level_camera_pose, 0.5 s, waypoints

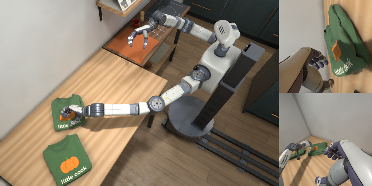R 43 805 892, -12 57 -81, -99 -13 6, 62, tips 15 8 124, 21 86 125, 4 85 125, -13 86 122, -28 88 109. L -340 1036 496, -65 62 -44, 58 2 -82, 41, tips 15 -20 124, 21 -75 125, 4 -76 125, -12 -77 122, -28 -79 109. Base. Camera 1917, 6 83 56, 100 -7 0
R511701473488557419401487506062t500500500i500500500m500500500r500500500l500500500 L415759374435562456558502418041t500500500i500500500m500500500r500500500l500500500 B500500500

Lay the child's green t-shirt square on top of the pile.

R511701473488557419401487506063 L413772373435562455562508422042t500502500m500501500
